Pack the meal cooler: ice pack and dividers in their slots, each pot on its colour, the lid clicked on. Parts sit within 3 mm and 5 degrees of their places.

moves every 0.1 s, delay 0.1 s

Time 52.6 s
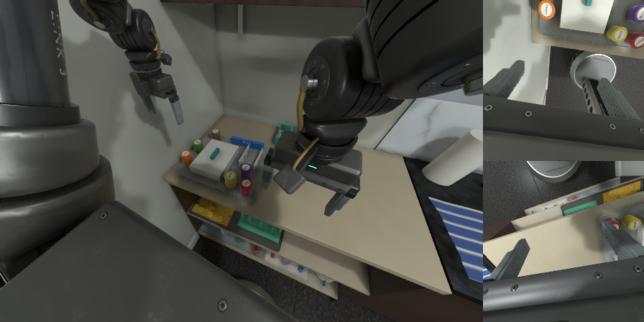C547 R526570292500600500412500548110e585490272 L440570365500600500588500452110e463469308 E528547

hold
L502500487e512500494
L504500468e530501485
L506499453e536499476
L507498448e529496469
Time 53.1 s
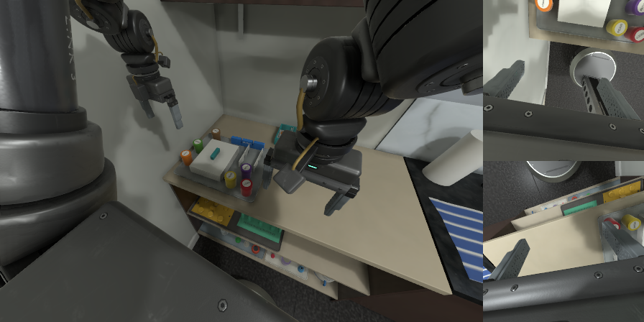C547 R526570292500600500412500548110e585490271 L441570356500600500588500452110e469469305 E528547

L507499447e520494465
L505500448e517494463
L503500462e511496471
L502500482
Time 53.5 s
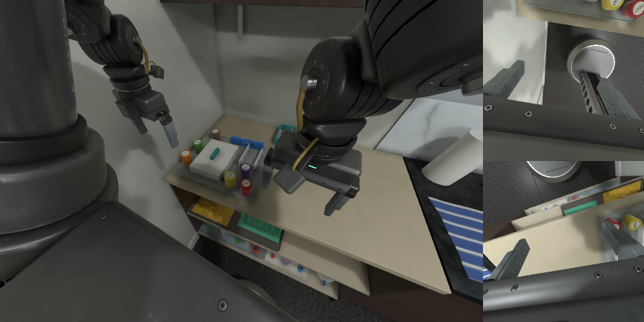C547 R526570292500600500412500548110e585490272 L444570336500600501588500452110e478467292 E528547

hold
L500501501
hold
hold
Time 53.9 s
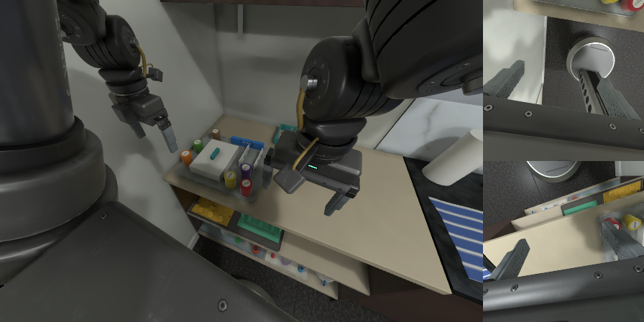C547 R526570292500600500412500548110e585490271 L444570334500600500588500452110e480467288 E528547

Le491495496
Le482491492
Le480491491
hold
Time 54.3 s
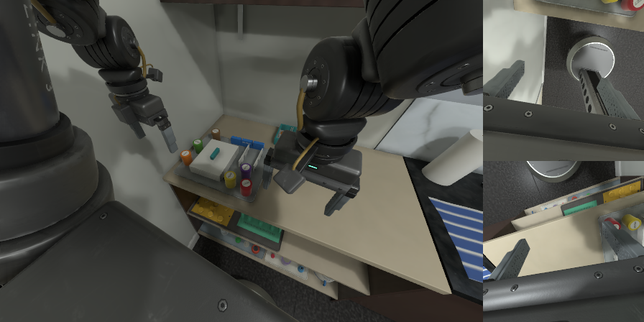C547 R526570292500600500412500548110e585490272 L444570334500600500588500452110e476465287 E528547

hold
hold
hold
B500500498
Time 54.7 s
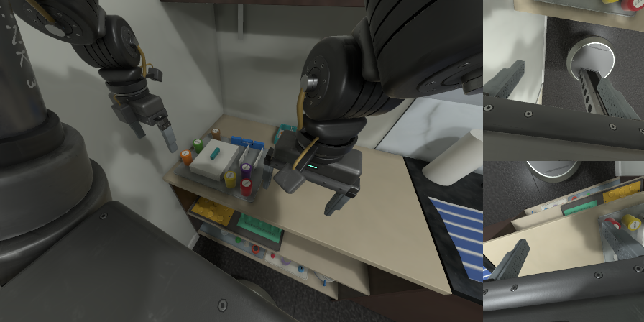C547 R526570292500600500412500548110e585490271 L444570334500600500588500452110e474464285 E528547

B500500492
B500500482
B500500471
R502500499 L502499500 B500500462
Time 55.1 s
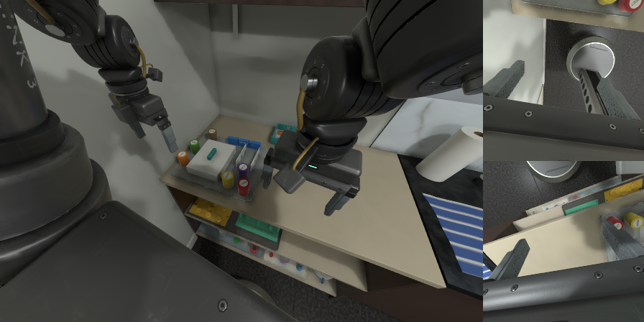C547 R526570292500600500412500548110e585490272 L444570334500600500588500452110e474464285 E528547

L503499500 B500500454
B500500447
B500500440
B500500433
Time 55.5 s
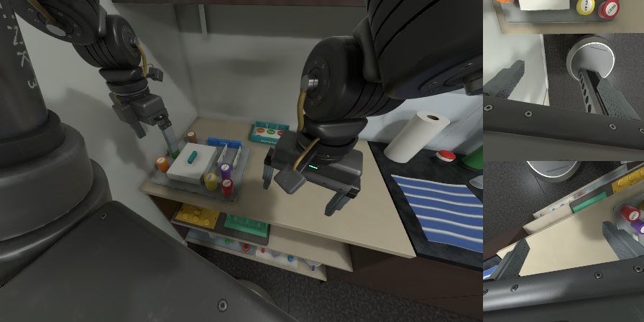C547 R526570292500600500412500548110e584490273 L444570334500600500588500452110e472464285 E528547

B500500427
R502500499 B500500423
B500500420
B500500417
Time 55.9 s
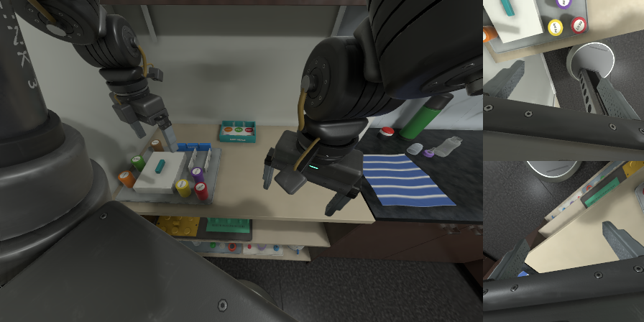C547 R527570292500600500412500548110e584490274 L444570334500600500588500452110e472464285 E528547

B500500417
L500500500 B500500416
B500500418
B500500420
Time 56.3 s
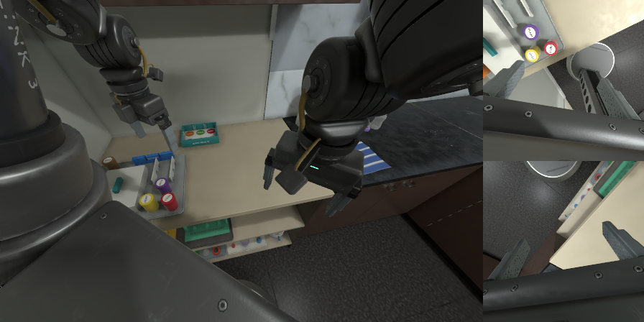C547 R527570292500600500412500548110e585490271 L444570334500600500588500452110e474464286 E528547

B500500424
L500499499 B500500429
B500500435
B500500442
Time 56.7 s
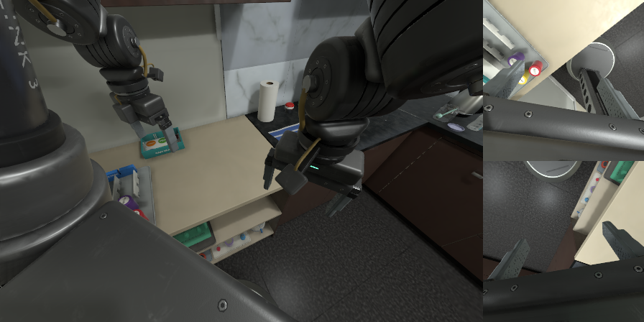C547 R527570292500600500412500548110e584490273 L444570334500600500588500452110e472464285 E528547

B500500448
R499500500 B500500456
L499500500 B500500465
B500500474
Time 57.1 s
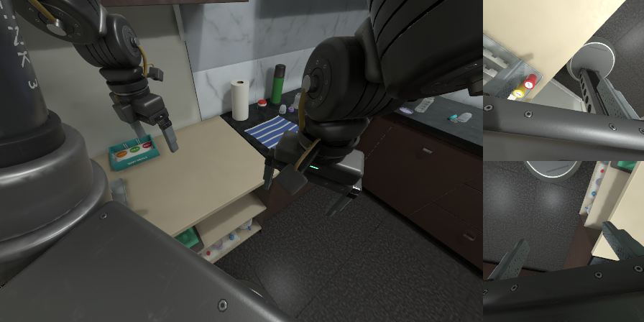C547 R527570292500600500412500548110e585490273 L444570334500600500588500452110e473464285 E528547

R499499501 B500500484
R498499501 L498500499 B501500493
B508500499
B521500501
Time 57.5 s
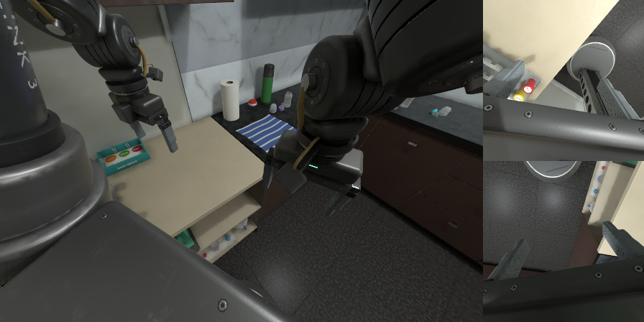C547 R526569292500600500412500548110e585490272 L444569334500600500588500452110e474464286 E528547

R501501502 B535500501
B547500501
B555500500
B560500500
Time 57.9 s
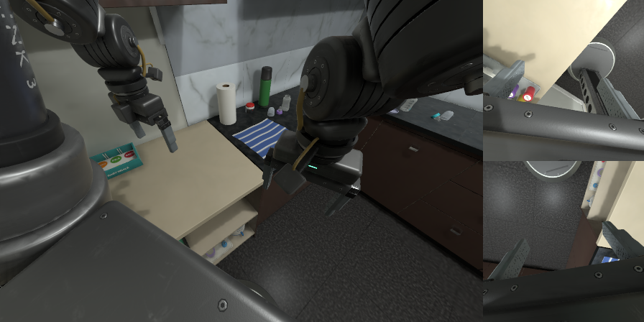C546 R526570292500600500412500548110e584490269 L444569334500600500588500452110e473464283 E528547

B559500500
B554500500
B545500500
B535500500
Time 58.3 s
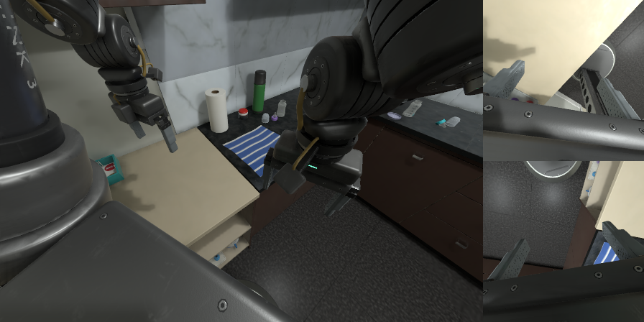C547 R526570292500600500412500548110e585490271 L444570333500600500588500452110e473464285 E528547

B519500500
B507500501
B500500504
B499500508
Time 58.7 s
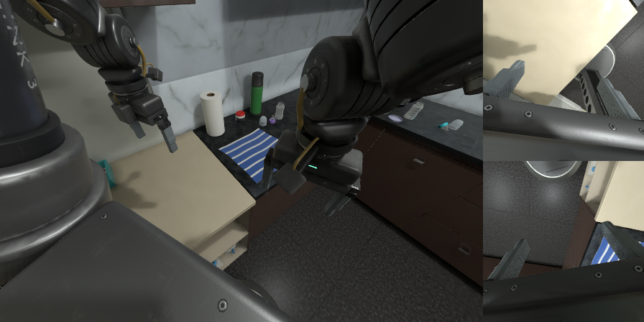C547 R526570292500600500412500548110e585490271 L444570333500600499588500452110e473464285 E528547

L499500499 B499500513
B500500518
B500500523
B500500527
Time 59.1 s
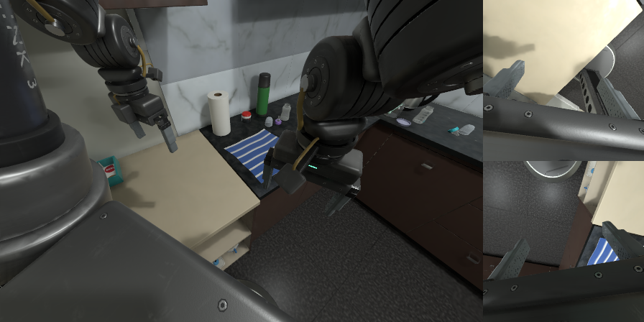C547 R526570292500600500412500548110e585490270 L444570334500600500588500452110e474464285 E528547

B500500531
L498499498 B500500536
B500500541
B500500544
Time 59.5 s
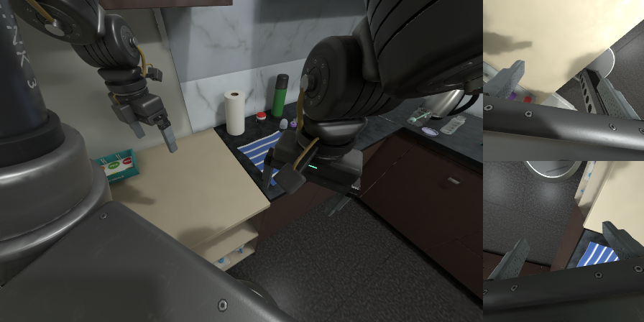C547 R526570292500600500412500548110e586490270 L444570334500600500588500452110e475464286 E528547

B500500548
R499500500 B500500552
L499500499 B500500556
B500500560
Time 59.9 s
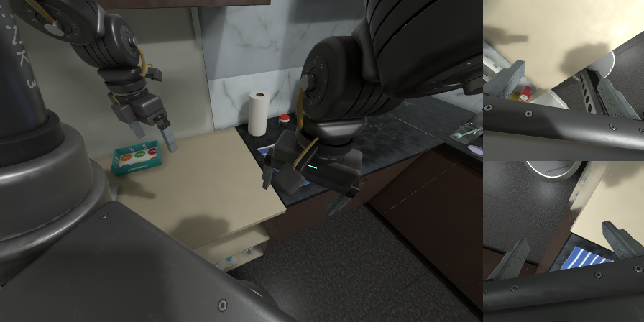C547 R526570292500600500412500548110e585490271 L444570334500600500588500452110e473464285 E528547

B500500564
B500500566
B500500569
B500500572
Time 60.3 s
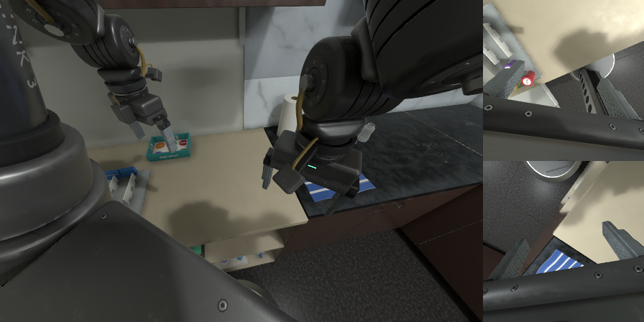C547 R526570292500600500412500548110e586490269 L444570334500600500588500452110e475464286 E528547

L499500499 B500500575
L499500499 B500500577
B500500580
B500500581
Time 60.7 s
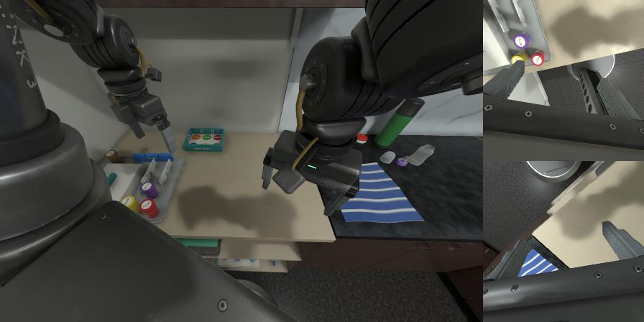C547 R526570292500600500412500548110e585490272 L443570334500600500588500452110e474464286 E528547

R500500500 B500500583
B500500585
B500500587
B500500588
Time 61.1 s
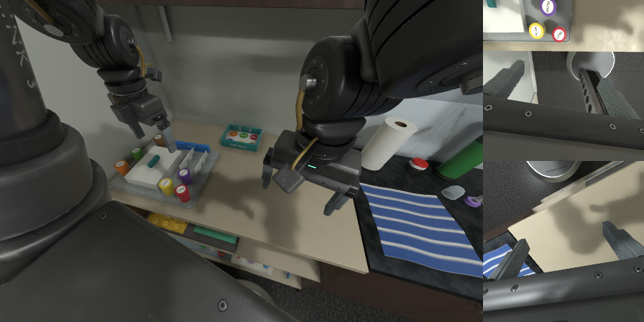C547 R526570292500600500412500548110e586490268 L443570333500600500588500452110e476464286 E528547

B500500587
B500500590
B500500591
B500500590
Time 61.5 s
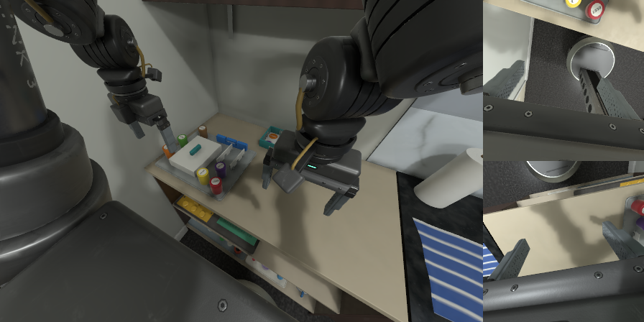C547 R526570292500600500412500548110e586490268 L443570333500600500588500452110e476464286 E528547

B500500590
B500500589
B500500589
B500500587
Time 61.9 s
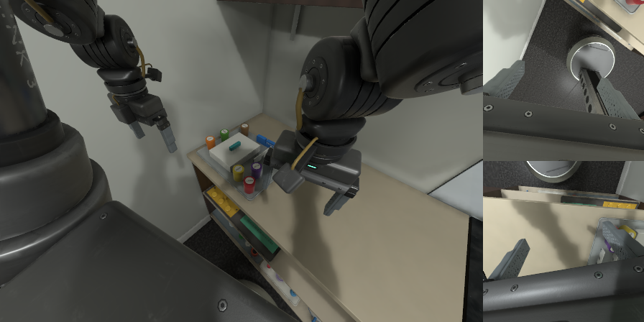C547 R526570292500600500412500548110e586490268 L443570333500600500588500452110e476464286 E528547

B500500586
B500500584
B500500582
B500500581
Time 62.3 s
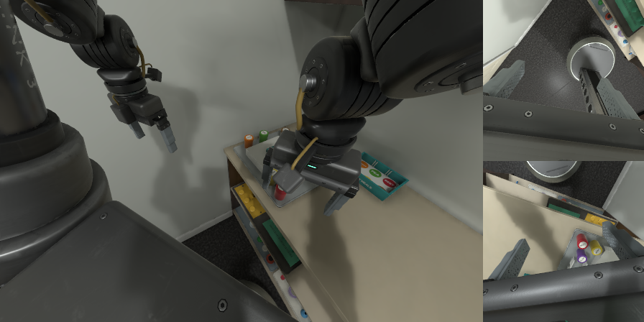C547 R526570292500600500412500548110e586490269 L443570333500600500588500452110e476464286 E528547

B500500579
B500500578
B500500575
B500500571
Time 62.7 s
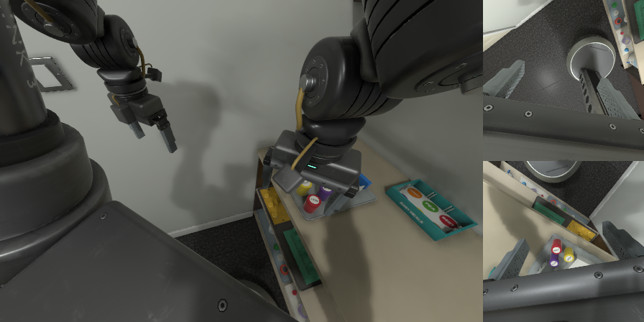C547 R526570292500600500412500548110e586490269 L443570333500600500588500452110e475464286 E528547

B500500569
B500500565
B500500562
B500500557
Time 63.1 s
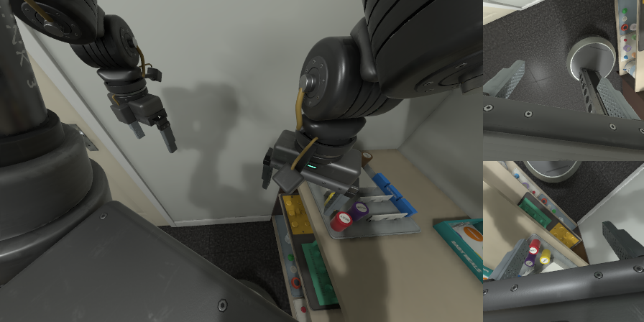C547 R526570292500600500412500548110e586490270 L443570333500600500588500452110e475464286 E528547

B500500555
B500500551
B500500548
B500500542
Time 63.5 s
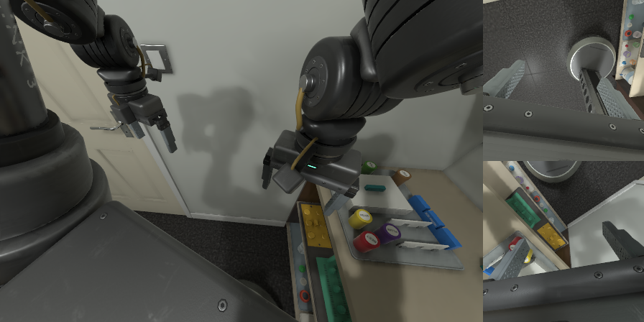C547 R526570292500600500412500548110e586490270 L443570333500600500588500452110e475464286 E528547

L501500500 B500500538
B500500534
B500500531
B500500525
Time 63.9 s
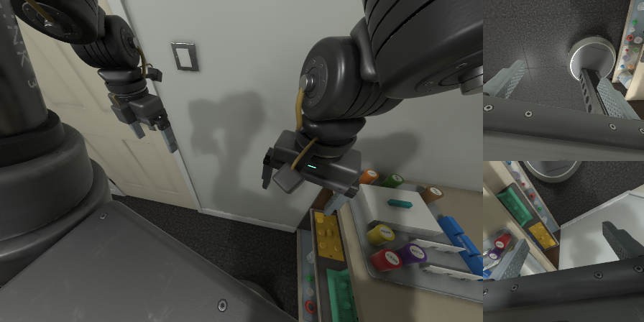C547 R526570292500600500412500548110e585490271 L444570334500600500588500452110e474464286 E528547

B500500521
R501500499 B500500517
L501499500 B500500512
B500500507
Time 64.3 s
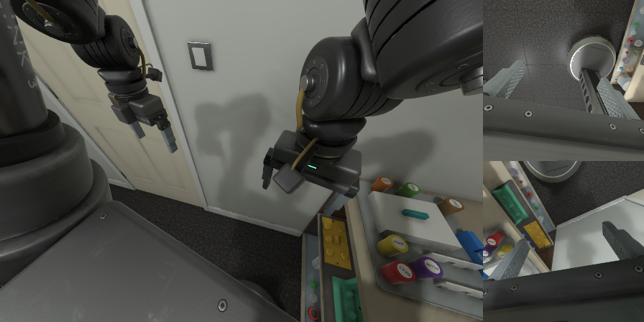C547 R526570292500600500412500548110e585490271 L444570334500600500588500452110e474464286 E528547

hold
L501500500
hold
hold
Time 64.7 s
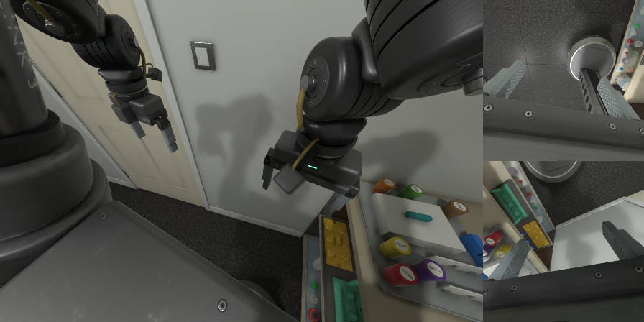C547 R526570292500600500412500548110e585490272 L444570334500600500588500452110e474464286 E528547

hold
E491500
E469502
E437503
E404505
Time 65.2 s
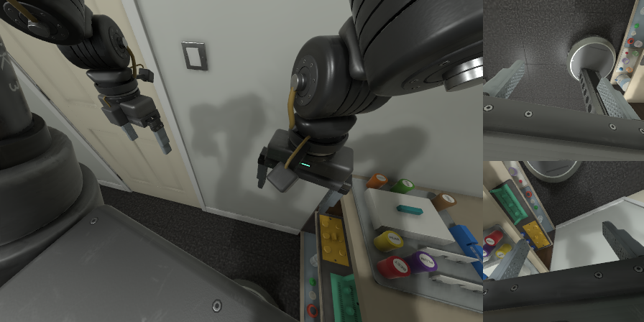C547 R522570294500600500409500542110e582490277 L437570330500600500591500458110e470464284 E524547

E376506
E359507
E355508
E365507
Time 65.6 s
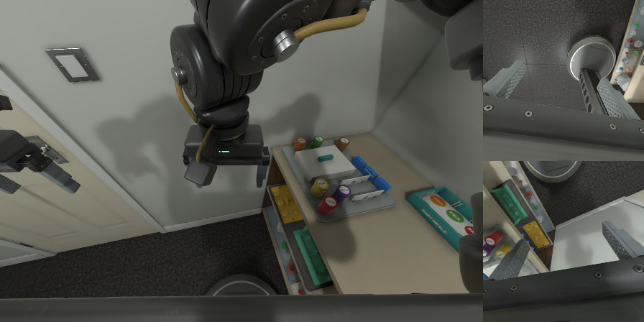C548 R488569297500600500400500492110e549490312 L397569287500600500600500508110e448463263 E495548

E387506
E419504
hold
hold
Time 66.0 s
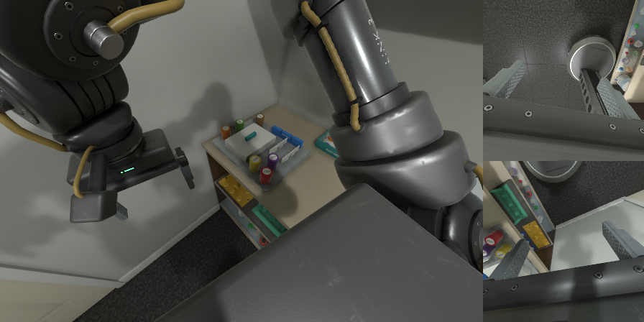C550 R460569285500600500415500448110e507489326 L383569235500600500585500552110e439463237 E468550

hold
hold
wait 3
R500498500 L500498500
R500493500e500493500 L500493500e500493500
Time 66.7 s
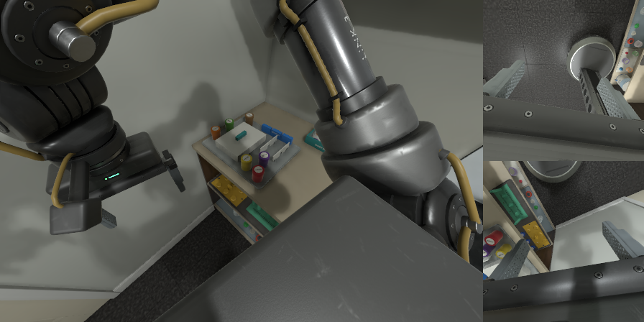C550 R458569284500600500417500444110e503489326 L383569230500600500583500556110e439463234 E466550

R500485500e500485500 L500485500e500485500
R500481500e499480501 L500481500e499479501
R501483500e499483501 L501483500e499482501
R501490500e499490500 L501490500e499489501
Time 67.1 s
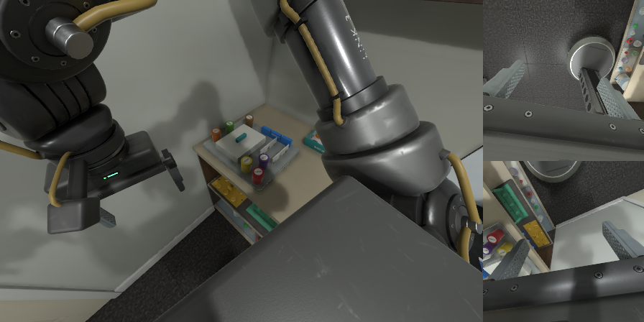C550 R458568284500600500417500444110e503489326 L383568230500600500583500556110e440463234 E466550

R500497500 L500497500
hold
hold
hold
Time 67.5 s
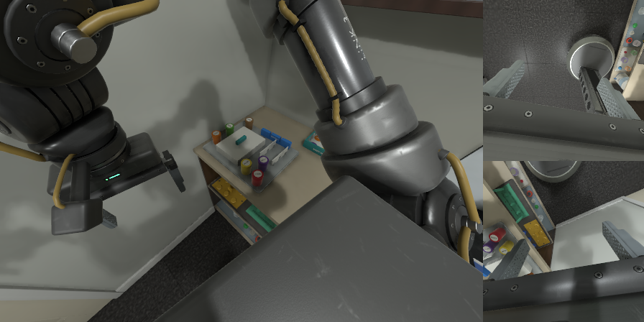C550 R458569284500600500417500444110e503489326 L383569230500600500583500556110e439463235 E466550

hold
R496502512500504500460e507495500
R491505528500508500460e511496504
R486510549500514500460e515497508
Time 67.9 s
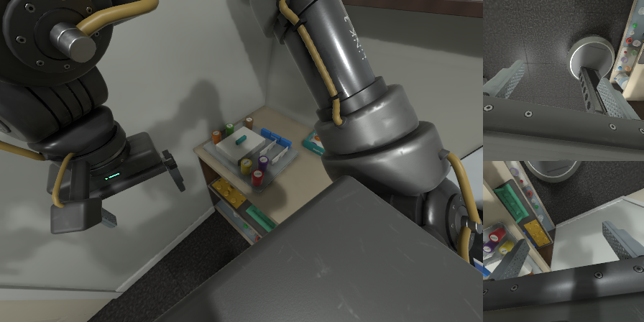C550 R457569285500600500416500446110e504489327 L383569230500600500583500556110e439463235 E466550

R484515566500520500460e513505516
R487519581500526500460e513514524
R492521588500530500460
R500523594501533500472e516518527
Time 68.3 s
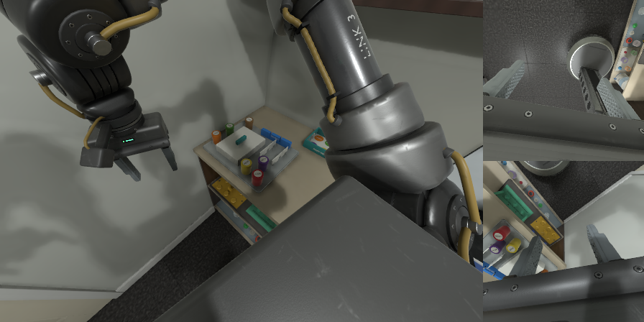C550 R452574309501600500405500469060e509490332 L383569230500600500583500556110e439463235 E466550

R508523597501535501500e518516525
R518523598501537501500
R527523598501539500500
R537524595501540500500
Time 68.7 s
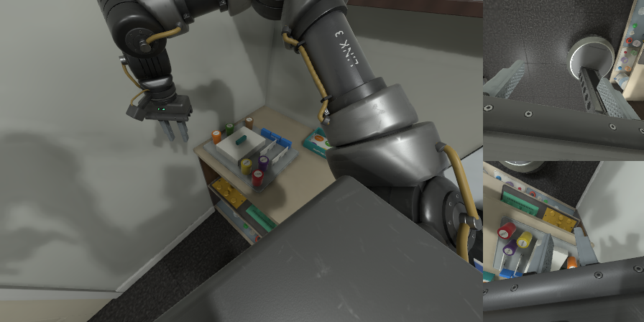C550 R454583347500600499401500516032e516498343 L383569230500600500583500556110e439463235 E466550

R543524590501541500500
R549525582501542500500
R554524575501542500500
R558524566501541500500
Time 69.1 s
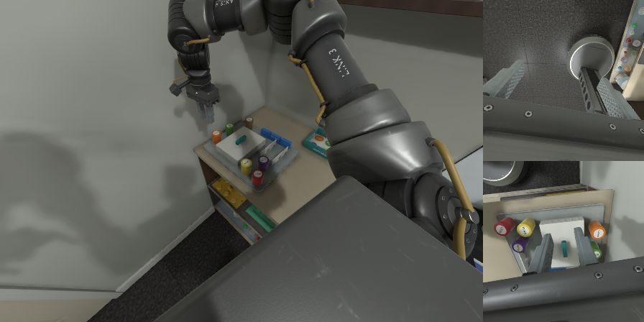C550 R471593383500600499425501566032e525510353 L383569230500600500583500556110e439463234 E466550

R561524560501541499500
R563526551501541499500
R563526544501541500500
R562526534500539500500
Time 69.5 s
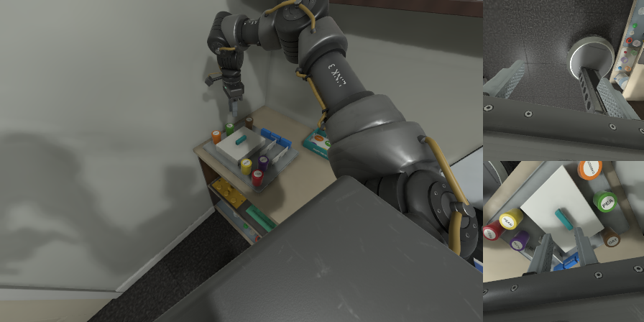C550 R491601405500600499465501594032e534521361 L383569230500600500583500556110e439463234 E466550

R561526527500538500500
R557526519501536500500
R554526513501533500500
R551527508500529500500
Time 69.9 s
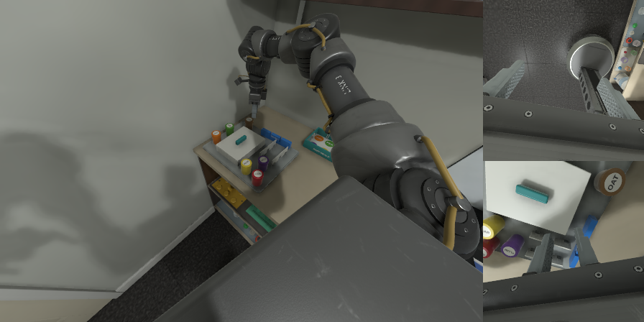C550 R519613419500600500525500597032e547531365 L383569230500600500583500556110e439463234 E466550

R547527504500526500500
R543526500500522499500
R537525498500516499500
R528520497500508500500
